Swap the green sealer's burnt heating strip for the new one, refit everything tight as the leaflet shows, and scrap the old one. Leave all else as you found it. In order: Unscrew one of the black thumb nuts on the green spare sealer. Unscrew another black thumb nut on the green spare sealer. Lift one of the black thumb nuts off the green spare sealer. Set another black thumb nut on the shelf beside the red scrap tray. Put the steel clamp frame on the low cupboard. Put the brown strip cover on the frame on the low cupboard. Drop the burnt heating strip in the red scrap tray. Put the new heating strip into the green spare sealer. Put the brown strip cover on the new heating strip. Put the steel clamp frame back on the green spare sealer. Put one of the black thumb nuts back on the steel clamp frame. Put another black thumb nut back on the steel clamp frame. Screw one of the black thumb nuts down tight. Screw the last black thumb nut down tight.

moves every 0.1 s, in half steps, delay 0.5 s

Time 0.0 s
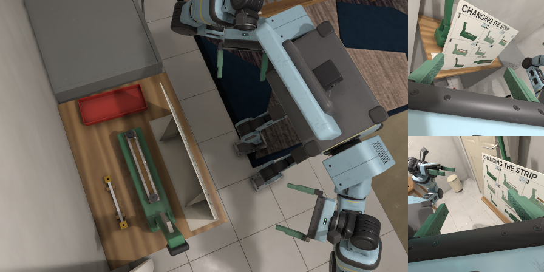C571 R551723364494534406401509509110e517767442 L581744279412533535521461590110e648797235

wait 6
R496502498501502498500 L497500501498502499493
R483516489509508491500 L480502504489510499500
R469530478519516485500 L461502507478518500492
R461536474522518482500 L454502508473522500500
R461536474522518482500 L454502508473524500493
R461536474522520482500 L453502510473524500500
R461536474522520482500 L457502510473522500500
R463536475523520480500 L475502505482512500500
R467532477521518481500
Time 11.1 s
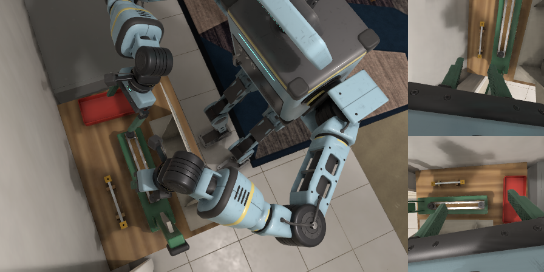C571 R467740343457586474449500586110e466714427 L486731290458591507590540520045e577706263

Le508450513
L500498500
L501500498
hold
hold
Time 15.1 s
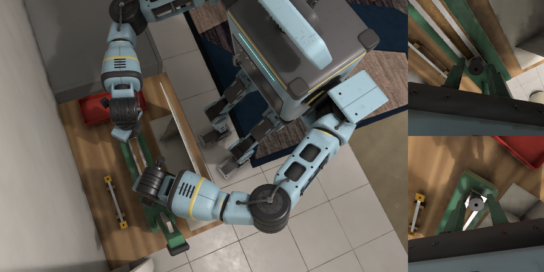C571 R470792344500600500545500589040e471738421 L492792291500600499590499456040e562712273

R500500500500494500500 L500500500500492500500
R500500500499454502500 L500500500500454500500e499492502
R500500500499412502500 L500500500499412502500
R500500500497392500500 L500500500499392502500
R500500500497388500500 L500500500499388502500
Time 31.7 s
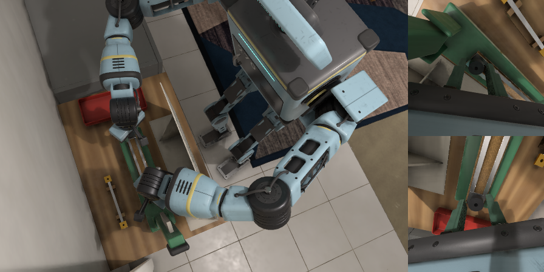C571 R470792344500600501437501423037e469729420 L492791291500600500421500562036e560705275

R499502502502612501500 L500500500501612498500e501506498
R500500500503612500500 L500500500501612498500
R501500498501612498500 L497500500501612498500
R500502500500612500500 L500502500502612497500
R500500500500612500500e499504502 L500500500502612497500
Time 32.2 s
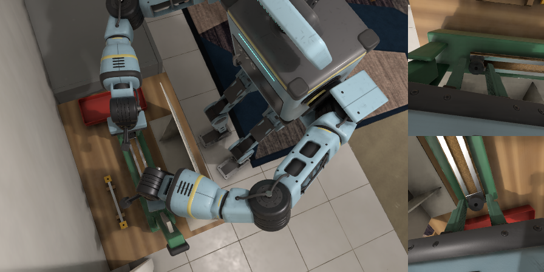C571 R470792344500600500401500487037e469731421 L492791291500600500485500599036e561707274

R500498500500612500500 L500500500501610498500
R500500500503612500500 L500502500501612498500
R500500500501612498500 L500500500501612498500e500502500
R500500500500612500500 L500500500501612498500
R500500500500612500500 L499498502501612498500
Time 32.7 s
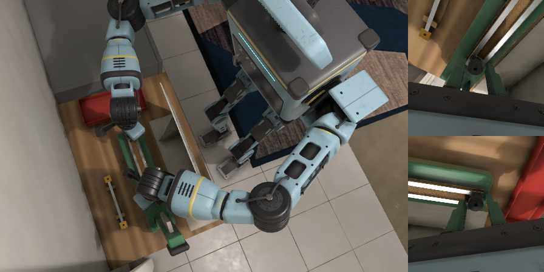C571 R470792344500600500439500579037e470734421 L492791291501600500578500562036e561710273

R500500500501612498500 L502502501501612498500
R500500500501586498500 L500500500501586498500
R500500500502542501500 L500500500501542498500
hold
R501500498500500500500
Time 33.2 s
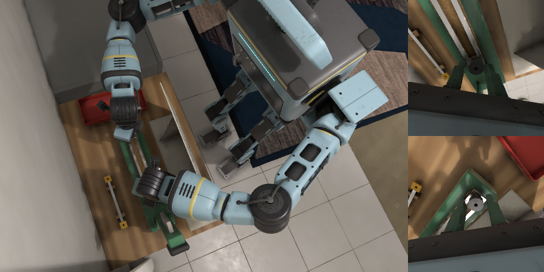C571 R470792344500600500538500592037e470736422 L492791291500600500593500463036e562711273

R500500500500498500464 L500500500498500499464
R500500500
R500500500500500500500
hold
R500500500500476500500 L500500500499474502500
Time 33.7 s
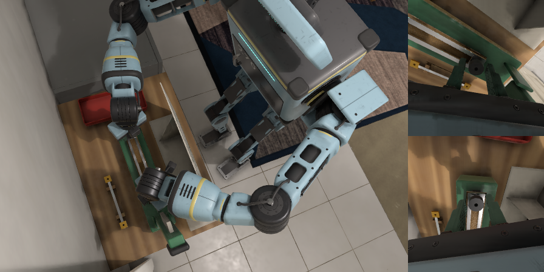C571 R470792344499600500578500563037e471738421 L492791291500600500564500423036e562713272

R500500500500430500500 L500500500499430502500e500490500
R500500500500398500500 L500500500499400502500
R500500500498390499500 L500500500498390503500
R500500500498390499500 L500500500498388503500
R500500500499388502500 L500500500498388503500e498490503
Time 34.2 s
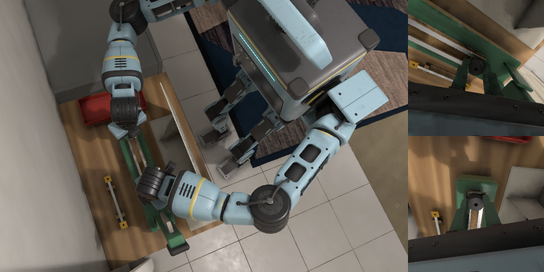C571 R470792344500600500576500564026e471738421 L492791291501600500566499425025e562713273

R500500500499388502500 L501500498499388502500
R500500500497388500500 L501500498498388503500
R500500500497388500500 L501500498498388503500e499488502
R500500500497388500500 L501500498498388503500
R500500500498388499500 L501500498498388503500
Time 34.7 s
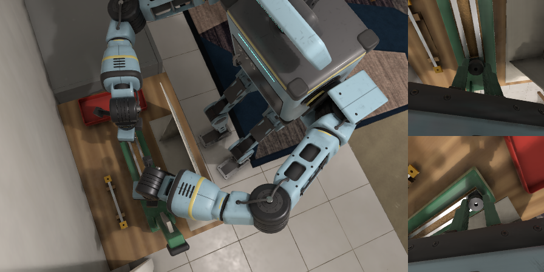C571 R470792344500600500493500600026e470736421 L492791291501600500600499509025e561711273

R500500500498388499500 L503500500498388503500
R500500500498388499500 L503500500496388502500e498486503
R500500500498388499500 L503500500497388500500
R500500500498388499500 L503500500497388500500
R500500500498388499500e499486502 L503500500496388502500
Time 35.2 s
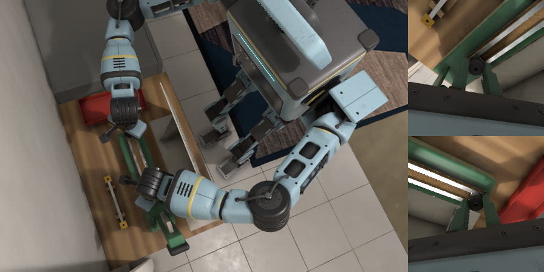C571 R470792344500600500410499544026e469732421 L492791291501600500543499590025e561709274

R500502500498412499510 L503500500497412500510
R500502500498458499500 L503500500498458499500
R500500500500488500500
R500498500
R500500500500526500500 L499498502500526500500
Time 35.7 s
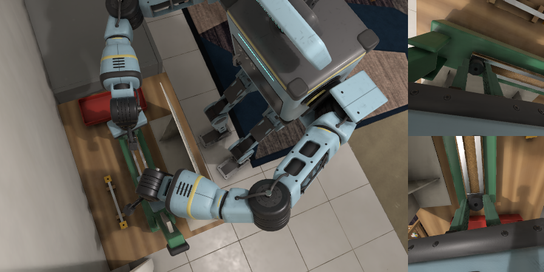C571 R470791344500600500417500444026e469730421 L492791291500600501443500582025e560707274

R502500501500570500500 L499500502500570500500
R500500500500600500500 L500500500501600498500e501504498
R500500500501612498500 L500502500501610498500
R500500500501612498500 L500500500501612498500
R500500500502612501500 L502502501500612497500
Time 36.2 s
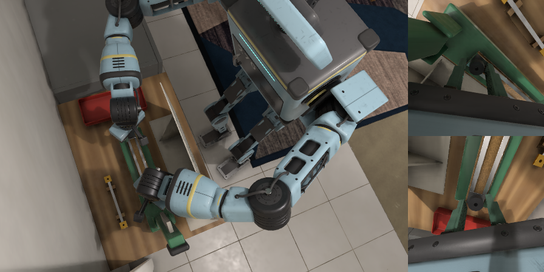C571 R470792344500600500435500424036e469729421 L492791291501600500423500564035e560705275

R500500500502612501500 L500500500501612498500
R500500500500612500500 L500500500501612498500
R500500500501612498500 L501500498501610498500
R500500500501612498500 L500500500501612498500e498504499
R500500500500612500500e500506500 L498500499502612497500
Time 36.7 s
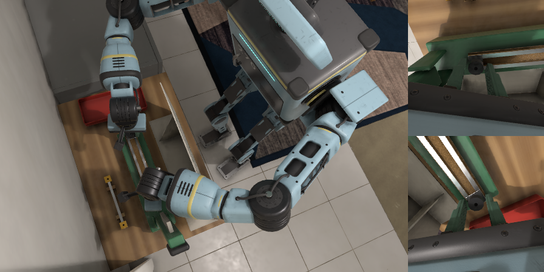C571 R470792344500600500400500507036e469731421 L492791291500600500506500600035e561707274

R500500500500610500500 L499500502502612497500
R498500499501610498500 L500500500501612498500
R500502500503612500500 L500500500501612498500
R500500500503612500500 L500500500501612498500
R500498500500612500500 L500500500501610498500
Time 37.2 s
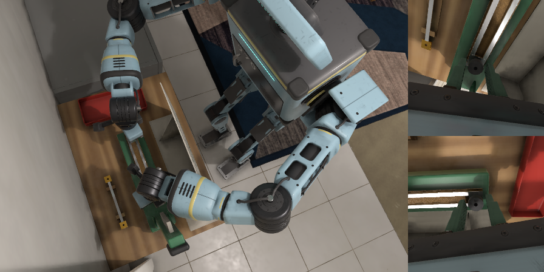C571 R470792344500600500457500590036e470734421 L492791291500600500590500544035e562710273

R500500500500588500500 L500500500501586498500e499500502
R500500500500542500500 L500500500500542500500
hold
hold
R500502500500500500464 L500500500500500500464
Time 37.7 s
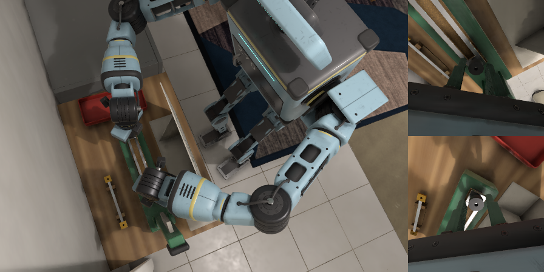C571 R470792344500600500556500583036e470737421 L492791291500600500583500445035e562712272

R500500500 L500500500
hold
hold
hold
hold
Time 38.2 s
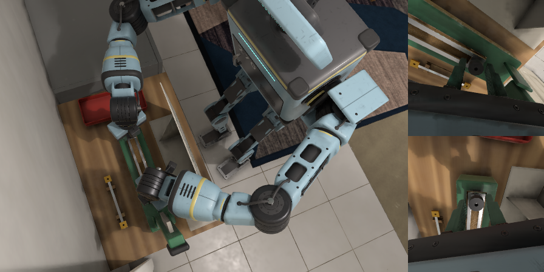C571 R470792344500600500578500563036e471738421 L492791291500600500564500423035e562712272

hold
hold
R500500500500474500500 L500500500500474500500
R500500500500430500500 L500500500500430500500
R500500500500400500500 L500500500499400502500
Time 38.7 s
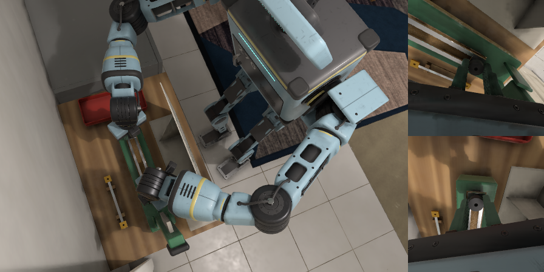C571 R470792344500600500578500563026e471738421 L492791291500600500564500423026e562712272

R500500500500390500500 L500500500499390502500
R500500500499388502500 L500500500499388502500e495488504
R500500500499388502500 L500500500499388502500
R500500500497388500500 L501500498498388503500
R500500500497388500500 L501500498496388502500
R500500500497388500500 L501500498496388502500
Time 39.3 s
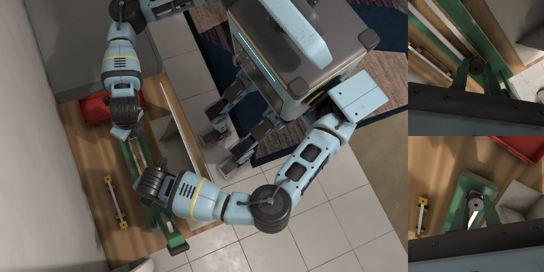C571 R470792344500600500544500590026e470737421 L492791291500600500591500458025e562712273

R502500501498388499500 L501500498496388502500e498486503
R502500501498388499500 L501500498498388503500
R502500501497388500500 L503500500498388503500
R500500503498388499500 L503500500496388502500
R500500503498388499500e497484500 L503500500497388500500e495484507
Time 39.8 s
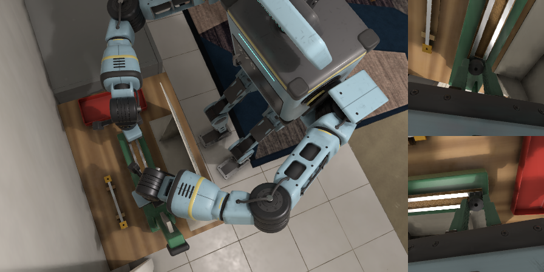C571 R470792344500600500444500583026e470734421 L492791291501600500582499557025e561710273

R499500502498388499500 L503500500497388500500
R499500502500388500500 L503500500497388500500
R499500502500414500500 L503500500497414500500
R499500502500458500500 L503500500497458500500
hold
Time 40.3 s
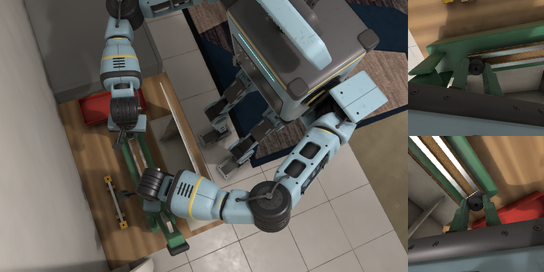C571 R470791344500600500400500493026e469731421 L492791291500600501491499600025e561708274

hold
hold
R499500502500500500510 L502500501500500497510
hold
hold
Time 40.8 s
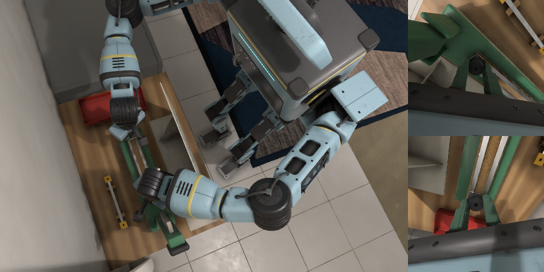C571 R470791344500600500436500423026e469729421 L492791291500600500422500562025e560705275

hold
R501500498500508500500 L500500500500510500500
R500500500500548500500 L500500500500548500500
R500500500500588500500 L500500500501588498500
R500500500500608500500 L500500500501608498500
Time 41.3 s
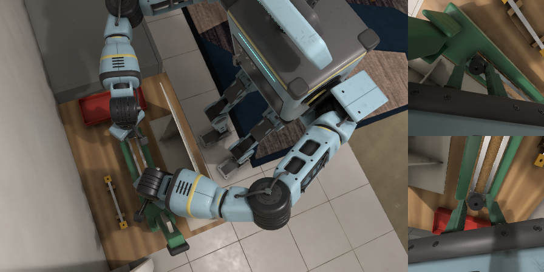C571 R470791344500600500437500422036e469729421 L492791291501600500421501562035e560705275

R500500500500612500500 L500500500501610498500e502506497
R500500500503612500500 L500500500501612498500
R500500500503612500500 L500500500501612498500
R501500498500612500500 L500500500501612498500
R500500500500612500500 L500500500501612498500
